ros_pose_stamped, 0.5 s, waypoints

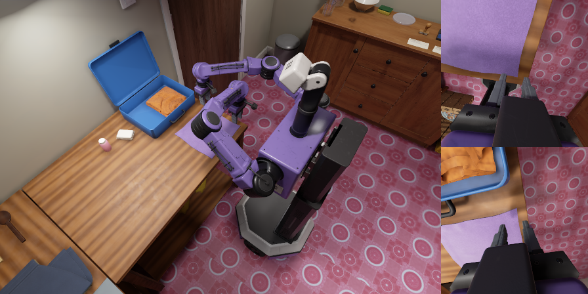R 615 -94 71, 1 0 -100, -2 -100 0, 34. L 394 -90 70, 0 1 -100, 1 -100 -1, 34. Base. Camera -75 630 1085, 35 -43 -83, -80 -60 -3
right_pose: {position: {x: 0.6152, y: -0.0943, z: 0.0714}, orientation: {x: 1.000, y: -0.010, z: 0.003, w: 0.002}}
right_gripper: {position: 0.0341}
left_pose: {position: {x: 0.3939, y: -0.0900, z: 0.0698}, orientation: {x: -1.000, y: -0.006, z: -0.002, w: 0.003}}
left_gripper: {position: 0.0342}
base: {forward: 0.0000, left: 0.0000, turn_left: 0.000}

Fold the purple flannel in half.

right_pose: {position: {x: 0.6203, y: -0.0938, z: 0.0193}, orientation: {x: 0.999, y: -0.035, z: 0.001, w: -0.029}}
right_gripper: {position: 0.0311}
left_pose: {position: {x: 0.3976, y: -0.0903, z: 0.0189}, orientation: {x: -0.999, y: -0.025, z: 0.003, w: 0.025}}
left_gripper: {position: 0.0312}
